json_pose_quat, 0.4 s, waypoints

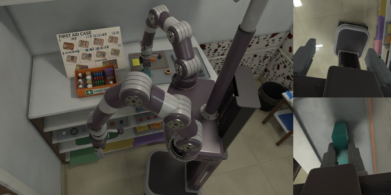R 286 -471 74, -1 1 -100, 19 -98 -1, 22. L 419 179 212, 0 0 -100, 0 -100 0, 94. Base. Camera 195 597 1168, 5 -60 -80, -99 -10 2
{"right": {"position": [0.286, -0.471, 0.074], "rotation": [0.007, -0.995, -0.096, 0.003], "gripper": 0.022}, "left": {"position": [0.419, 0.179, 0.212], "rotation": [0.001, -1.000, 0.000, 0.001], "gripper": 0.094}, "base": [0.000, 0.000, 0.000]}

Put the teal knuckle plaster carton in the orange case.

{"right": {"position": [0.286, -0.472, 0.085], "rotation": [0.006, -0.995, -0.096, 0.002], "gripper": 0.012}}
